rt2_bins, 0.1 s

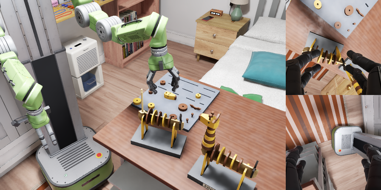R 387 -194 93, -23 0 -97, -97 1 23, 126, tips 18 -74 147, 18 74 147, -18 74 147, -18 -74 147. L 655 247 261, 13 6 -99, 63 77 13, 56, tips 18 36 147, 18 -36 147, -18 -36 147, -18 36 147. Base. Camera 1234 -314 855, -62 48 -62, 63 78 -3

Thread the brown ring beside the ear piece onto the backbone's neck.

0 128 128 128 128 128 128 0 128 128 128 128 128 128 128 128 128 128 128 128 126 137 121 127 121 142 140 128 128 128 128 128 128 128 128 128 128 128 128 128 128 128
